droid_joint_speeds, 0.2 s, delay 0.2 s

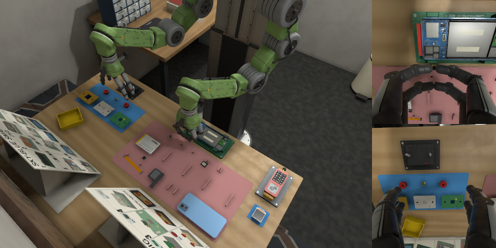R joints 14 -30 78 68 116 153 11, 425 -285 106, 0 0 -100, 0 100 0, 126, tips 18 -74 147, 18 74 147, -18 74 147, -18 -74 147. L joints -20 -23 49 87 60 -148 -11, 399 84 41, 1 0 -100, 2 100 0, 4, tips 19 10 131, 18 -10 131, -18 -7 130, -18 7 130. Torso joints 692. Base. Camera 894 444 889, -50 -37 -79, -61 79 1

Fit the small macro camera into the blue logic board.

[0.00, 0.00, 0.00, 0.00, 0.00, 0.00, 0.00, 0.00, 0.000, 0.000, 0.000, 0.000, 0.000, 0.000, 0.000, 0.000, 0.000, 0.000, 0.000, 0.000, -0.01, -0.03, -0.11, 0.09, -0.10, 0.12, -0.09, 0.99, 0.000, 0.000, 0.000, 0.000, 0.000, 0.000, 0.000, 0.000, 0.000, 0.000, 0.000, 0.000, 0.000, 0.000, 0.000, 0.00]
